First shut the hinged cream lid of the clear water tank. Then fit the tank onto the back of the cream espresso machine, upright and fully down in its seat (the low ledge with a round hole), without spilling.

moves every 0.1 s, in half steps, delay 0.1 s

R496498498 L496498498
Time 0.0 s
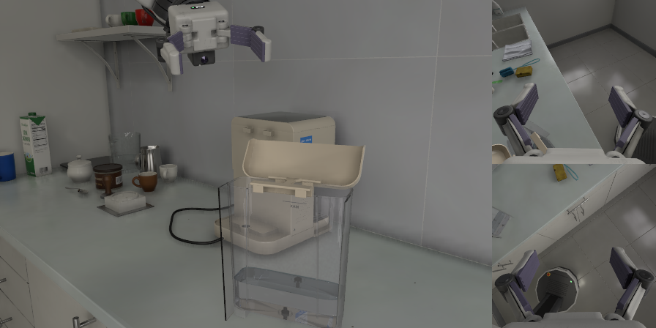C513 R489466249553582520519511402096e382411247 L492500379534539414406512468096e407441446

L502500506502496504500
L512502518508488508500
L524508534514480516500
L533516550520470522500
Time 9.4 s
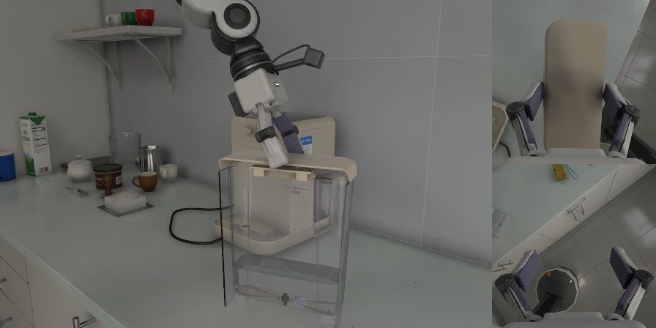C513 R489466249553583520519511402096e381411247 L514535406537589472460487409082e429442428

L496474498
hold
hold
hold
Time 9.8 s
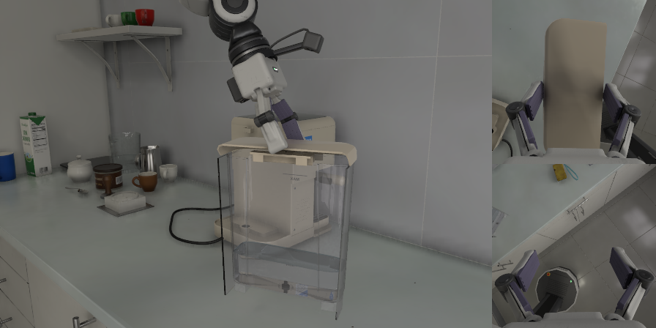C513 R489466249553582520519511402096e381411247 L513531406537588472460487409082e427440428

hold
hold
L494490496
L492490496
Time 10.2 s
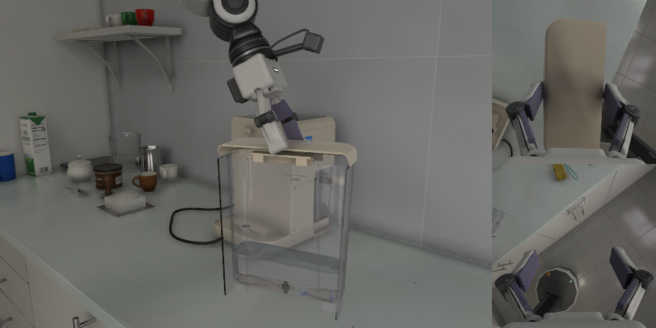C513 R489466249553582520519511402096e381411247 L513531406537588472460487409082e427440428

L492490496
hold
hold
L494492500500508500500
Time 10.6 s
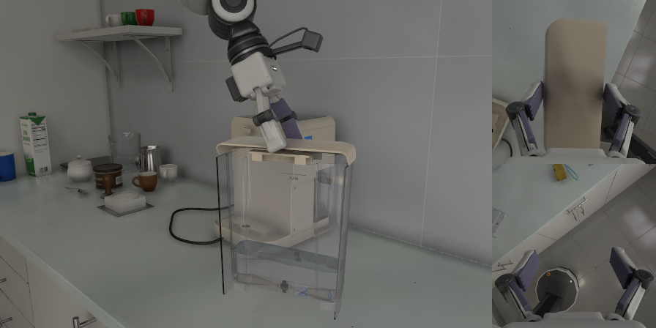C513 R489466249553582520519511402096e381411247 L513531406537589472460487409082e426439428

L492492504500516500500
L490492508500526498500
L488490510500534498500
L484490514500542500500
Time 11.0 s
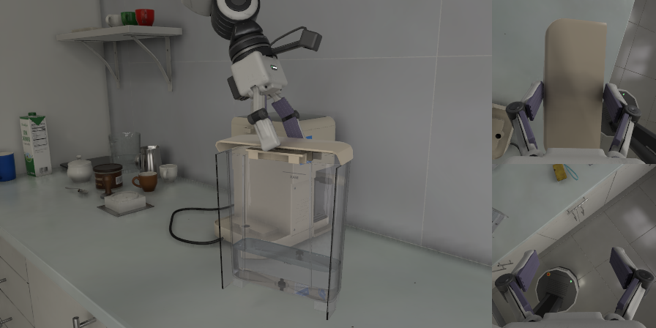C513 R489466249553582520519511402096e381411247 L512530407532588467447488416082e426440429

L482490516500550500500
L482488518500552498500
L482488520500552498500
L482488522500554500500
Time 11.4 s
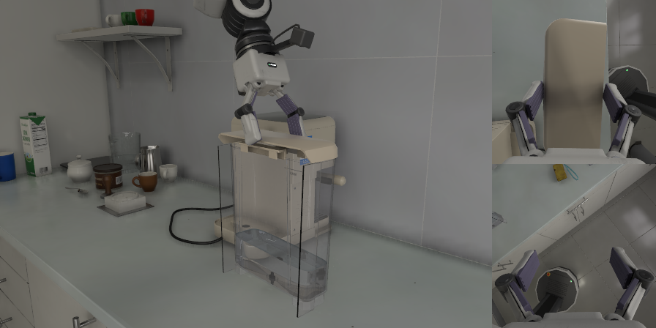C513 R489466249553582520519511402096e381411247 L509529411518588457420488441082e428444432

L480488524500554500500
L480490524500554500500
L480490524500552500500
L480488526500552500500
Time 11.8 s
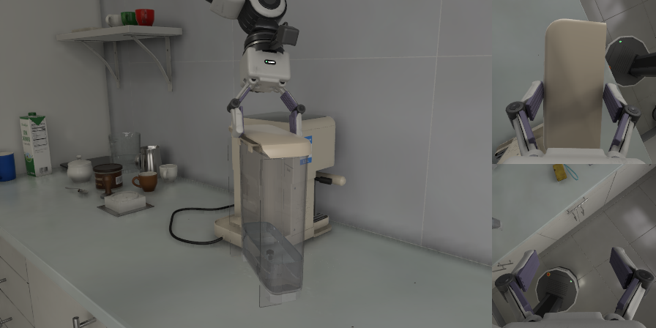C513 R489466249553582520519511402096e381411246 L506528417500588453403488477082e432449432

L478488528502554500500
L478490528502554500500
L480492530502554500500
L480490530500554502500
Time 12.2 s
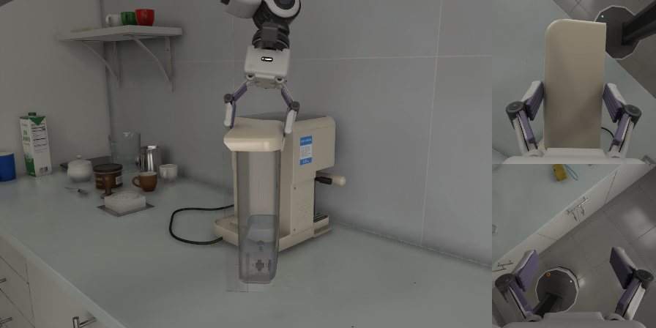C513 R489466249553582520519511402096e381411246 L502527424482588457402488517082e437453430

L480490532502552502500
L478492532502552500500
L478492534502554500500
L478490536500554500500
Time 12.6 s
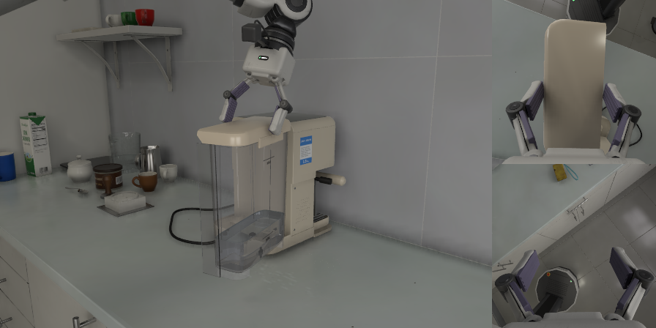C513 R489466249553582520519511402096e381411246 L498527431466588467417488554082e442458428

L480490536502554500500
L482492538502554500500
L482492538502554502500
L482492538502554500500
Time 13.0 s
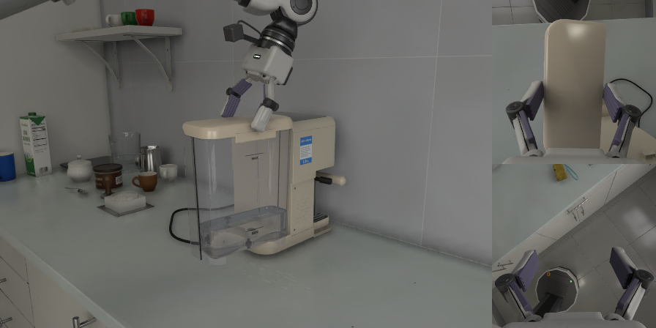C513 R489466249553582520519511402096e381411246 L495526440456588483445489583082e444460426

L482492540502554500500
L482492542500554500500
L482492544500554500500
L482492544502554500500
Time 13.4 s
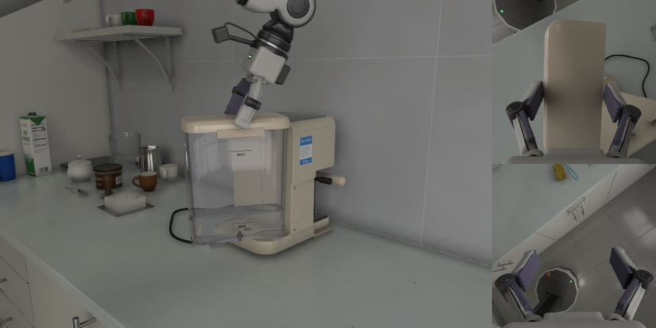C513 R489466249553582520519511402096e381411246 L492526449453588502482489598082e443459426

L484492544502554500500
L485492546502554500500
L485494546502552500500
L485494548502554500500
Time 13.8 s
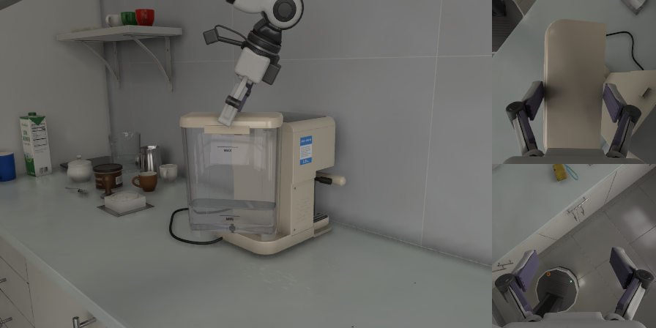C513 R489466249553582520519511402096e381411246 L489526459458588520522488597082e439455429

L487494548500554498500
L487494548500552498500
L489494546500548500500
L499496546500540500500
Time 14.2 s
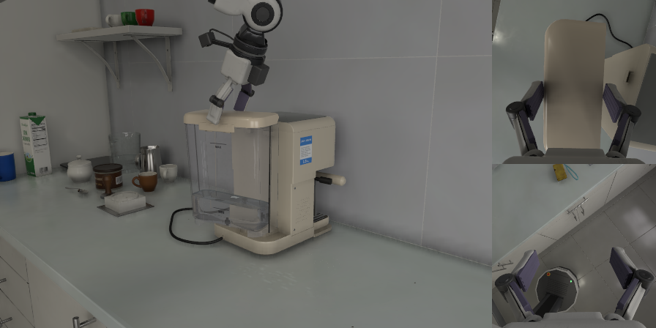C513 R489466249553582520519511402096e381411246 L487527470469588535558488581082e432452436

L512498544500530498500
L518498534502516498500
L518496520
L510494506
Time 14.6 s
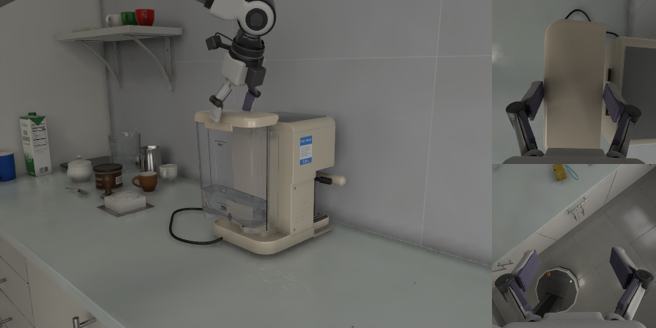C513 R489466250553582520519511402096e381411246 L490528480476588540572489569082e430454440

hold
hold
L494492496
hold
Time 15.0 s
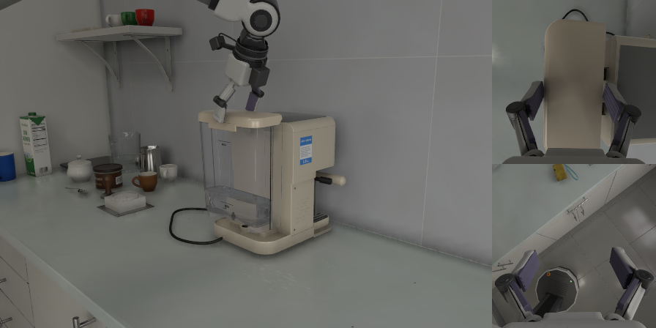C513 R489466249553582520519511402096e381411246 L491528480476588540572488569082e431455439

L502498500500502500500
L510500504
L512498504
L510498504500500500500
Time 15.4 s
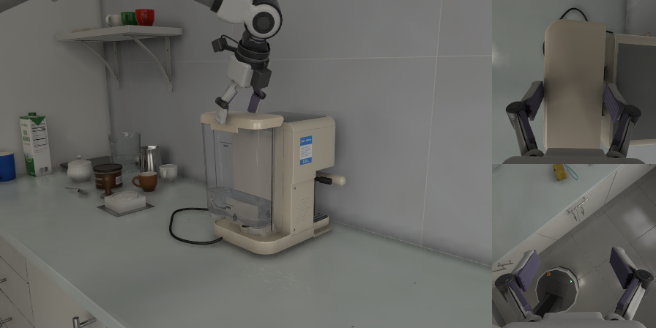C513 R489466249553582520519511402096e381411246 L493529481476589540572489568082e433456438

L506496504
L504496506
L504496506
L504494504
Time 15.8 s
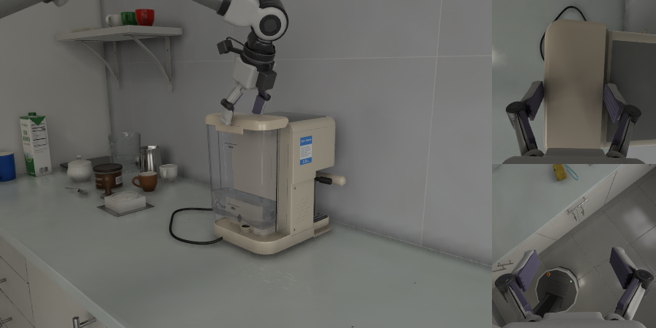C513 R489466249553582520519511402096e381411246 L495530483476589540572489568082e435459437

hold
hold
L496492496
hold
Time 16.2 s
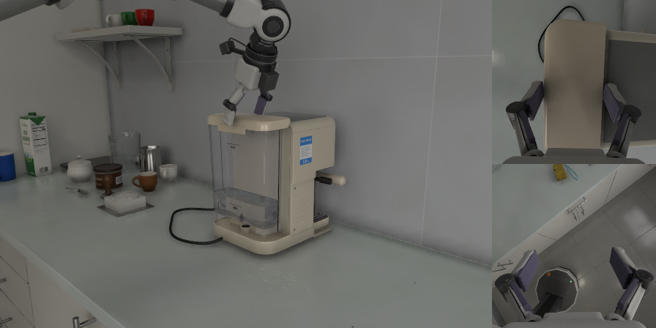C513 R489466249553583520519511402096e381411246 L496530484476588540572489568082e437460437

hold
L498494496
L500496498
hold
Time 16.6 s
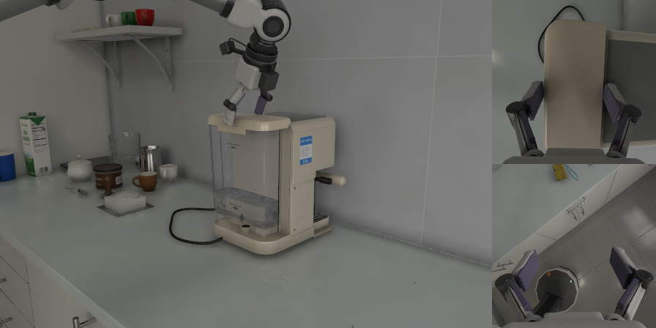C513 R489466249553582520519511402096e381411246 L497530484476589540572489568082e437460437

hold
hold
L496494496502500500514
hold
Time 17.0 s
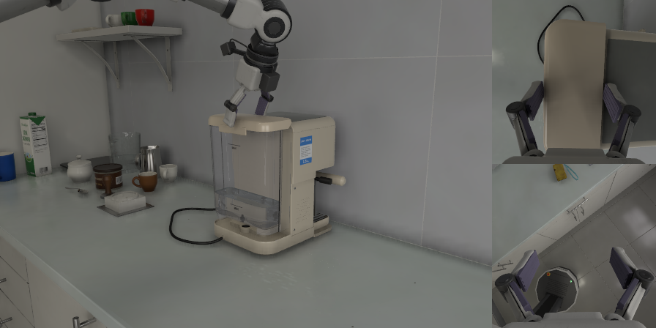C513 R489466249553582520519511402096e381411246 L497530484476588540572489568082e437461437

L496496496
hold
hold
hold
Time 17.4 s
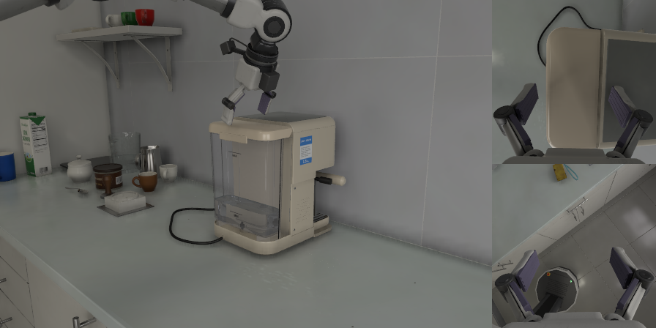C513 R489466249553582520519511402096e381411246 L497530484476588541572488568096e438461436

L496496498
L496484498
L496474498
L496474498
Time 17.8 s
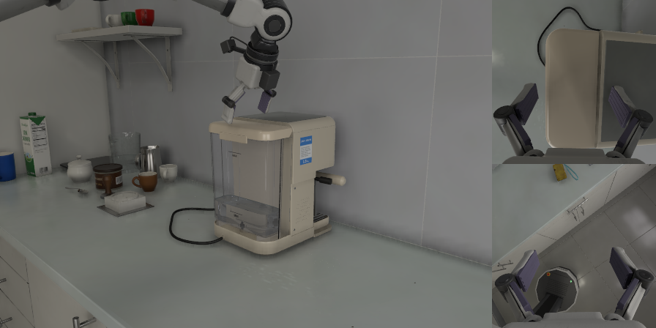C513 R489466249553582520519511402096e381411246 L497529484476588540572488568096e438461436

L496478500
hold
L498494498
hold
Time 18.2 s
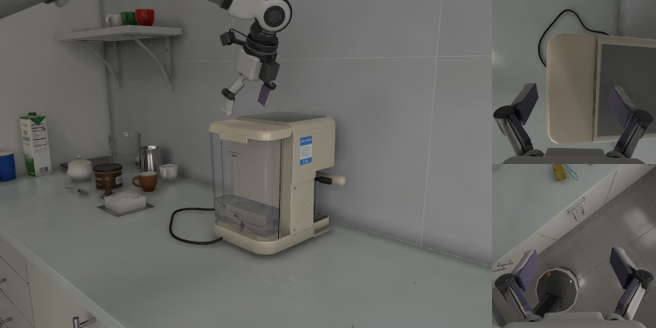C513 R489466249553582520519511402096e381411246 L497525485476588540572489568096e437459436

L496496498500500500460
L496496498500500500460
L496496498500500500460
L496498498500500500460
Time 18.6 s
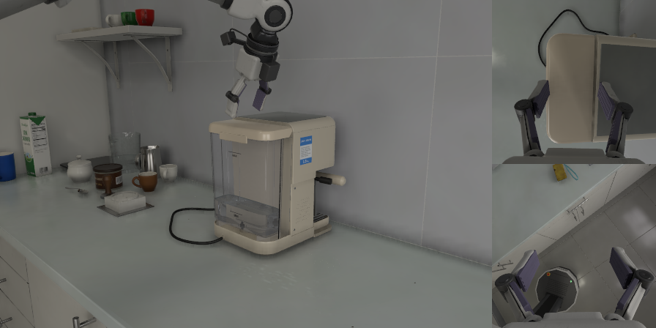C513 R489466249553582520519511402096e381411246 L497525485476588540572489568058e437460436

L496498498500500498460
L496498498500500498460
L496496496500500500500
hold
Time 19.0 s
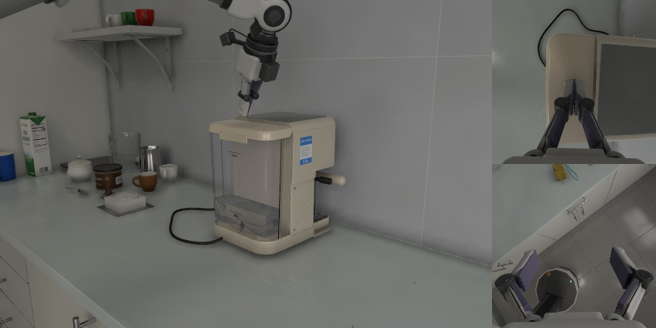C513 R489466249553582520519511402096e381411246 L497525485476588540572488568000e437459436

hold
hold
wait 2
L498498500
hold
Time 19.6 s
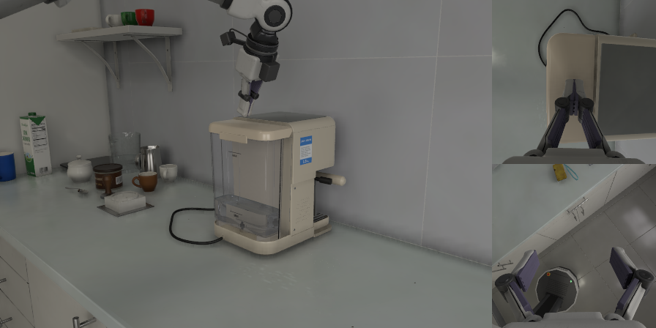C513 R489466249553582520519511402096e381411246 L497525484476588540572489568000e437459436

hold
hold
L496504498
L498510498
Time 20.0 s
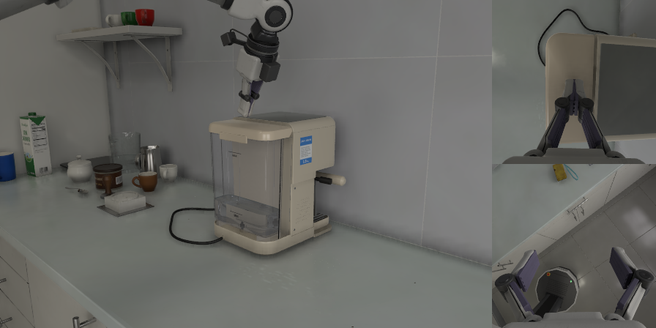C513 R489466249553582520519511402096e381411246 L497526485476588540572489568000e437460436

L498514498
L498512500
L498510500
L496508498
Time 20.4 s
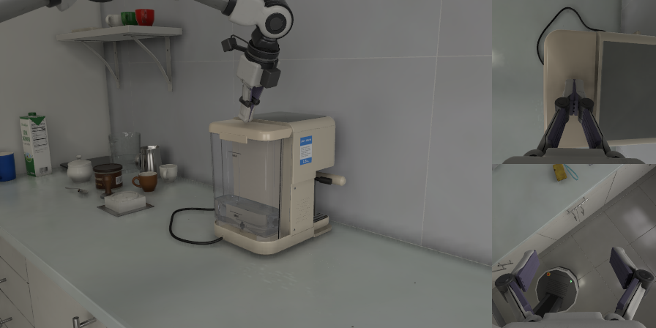C513 R489466249553582520519511402096e381411246 L497529485476588540572489568000e438461436

L496506496
L496506496
L498510498
L498512498
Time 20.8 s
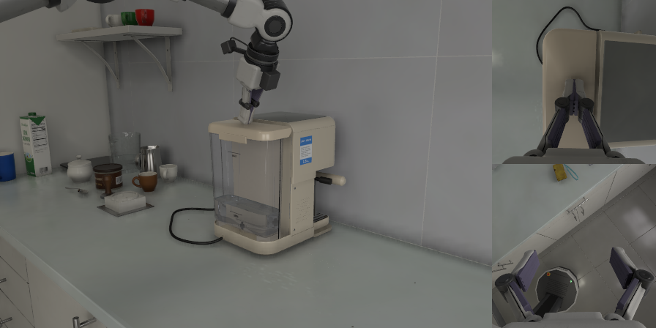C513 R488466249553582520519511402096e381411246 L497530485476588540572488568000e438462436

hold
hold
L498494498
L494474494498500500540
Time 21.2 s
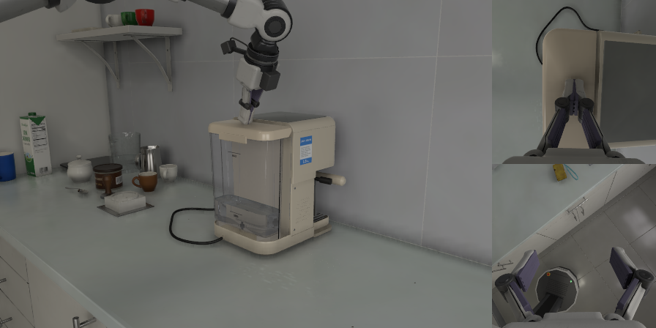C513 R488466249553582520519511402096e382411247 L497530485476588541572488568000e439462436

L480446484500500500540
L462426470500500500540
L448422461500500500540
L446430459500498500540
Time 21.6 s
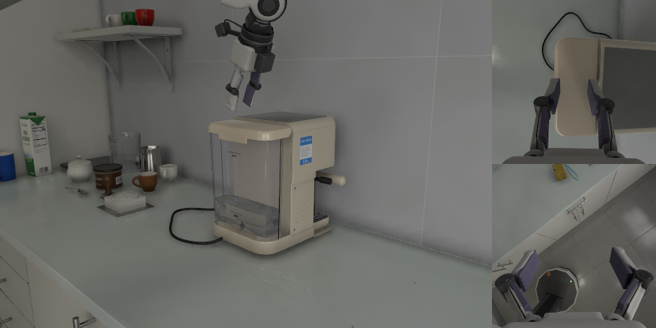C513 R489466249553583520519511402096e381411246 L493519481476588540573488568044e433454437

L458448468500498500540
L474468480498500502520
L488486490
hold
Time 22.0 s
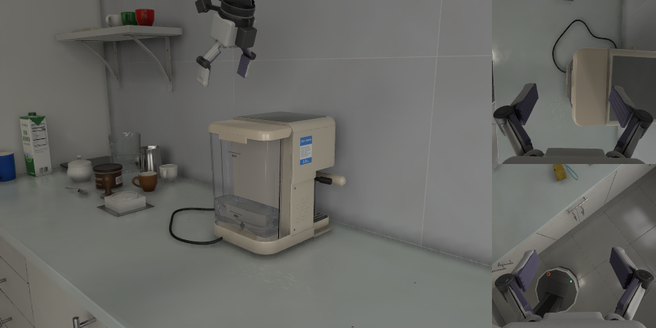C513 R488466249553582520519511402096e382411247 L486509476477588540573488568096e423445439

hold
hold
hold
hold
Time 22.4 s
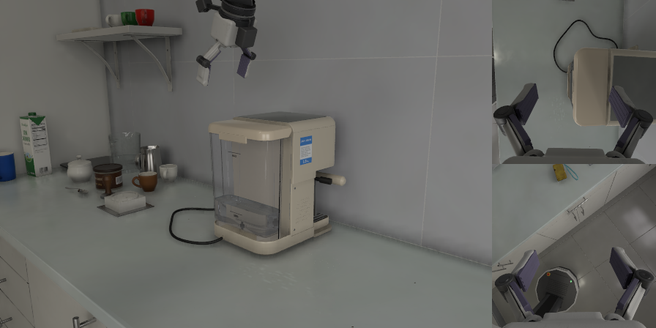C513 R489466249553582520519511402096e382411247 L486509476476588540572489568096e422445439

hold
hold
hold
hold
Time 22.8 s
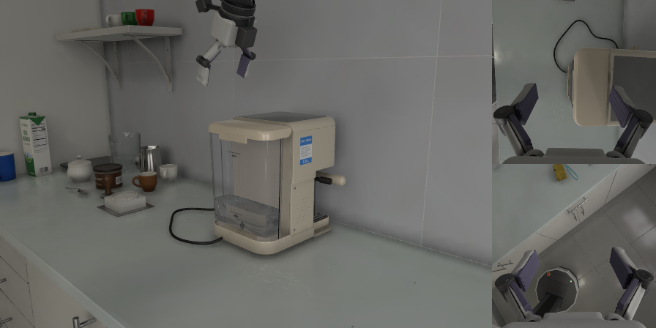C513 R489466249553582520519511402096e382411247 L486510476476588540572489568096e422445439

hold
hold
hold
hold
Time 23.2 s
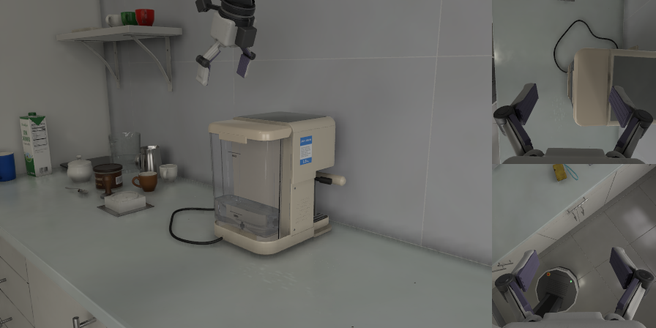C513 R489466249553582520519511402096e382411247 L486509476476588540572489568096e422445439

hold
hold
hold
hold
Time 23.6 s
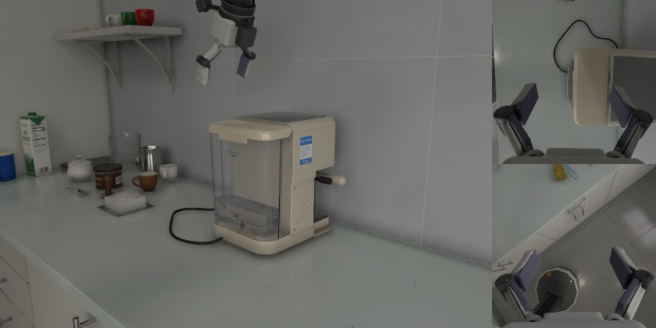C513 R489466249553582520519511402096e382411247 L486509476476588540572489568096e422445439

done
